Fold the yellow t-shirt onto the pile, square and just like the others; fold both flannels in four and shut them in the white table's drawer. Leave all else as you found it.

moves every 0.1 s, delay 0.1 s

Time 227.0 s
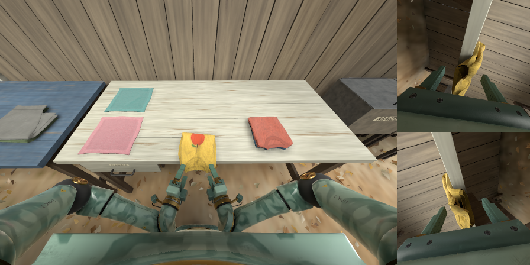C552 R514647313475520595500598479083e582592276 L482647313524520595500402521084e413593272 E500552

R497500525 L505500524
R498500517 L503500516
hold
hold
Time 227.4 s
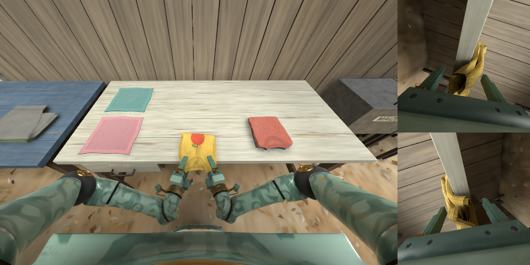C552 R513647322475520595500598479083e581590279 L483647321523520595500402521084e414591275 E500552

hold
hold
hold
R500496501502500500500 L500498500501500500497
R500492503503500500495 L500496501503500500494
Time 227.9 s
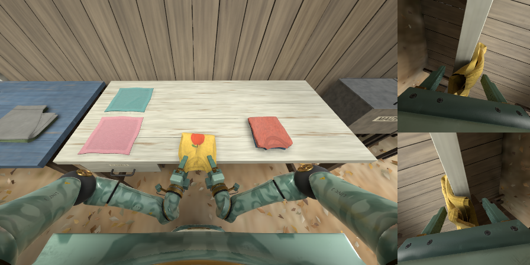C552 R513647322475519595500598480083e581590279 L483647321523520595500402520081e414591275 E500552

R500491503 L500496502
R500491502502500500494 L500495501502500500494
R501493500 L500494500
R501494498500500500493 L500495498500500500493
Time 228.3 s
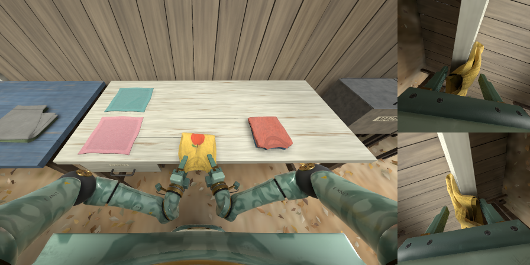C552 R513644323475517595500598483072e582589280 L483645321523517596500402518072e414591275 E500552

R500494496 L500494497500500500500
R500495495500500500493 L500494496500500500493
R500496495e500499501 L500494495
R500496495500500500496 L500495495500500500496
